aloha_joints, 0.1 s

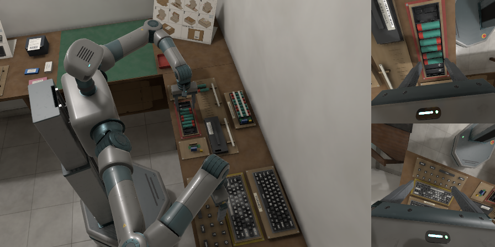R joints 44 100 -27 124 -74 100 -151, 356 -531 1050, 0 0 -100, 0 100 0, 128. L joints 83 32 -94 120 -100 86 -14, 493 104 840, 0 0 -100, -98 20 0, 76. Torso joints 664. Base. Camera 120 -959 2191, 20 57 -80, 93 -37 -4
[1.441, 0.562, -1.642, 2.091, -1.740, 1.500, -0.237, 0.59, 0.765, 1.743, -0.471, 2.160, -1.296, 1.747, -2.629, 1.00, 0.664, 0.000, 0.000, 0.000]

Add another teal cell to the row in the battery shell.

[1.474, 0.601, -1.617, 2.015, -1.689, 1.510, -0.356, 0.59, 0.765, 1.742, -0.469, 2.160, -1.297, 1.749, -2.628, 1.00, 0.664, 0.000, 0.000, 0.000]
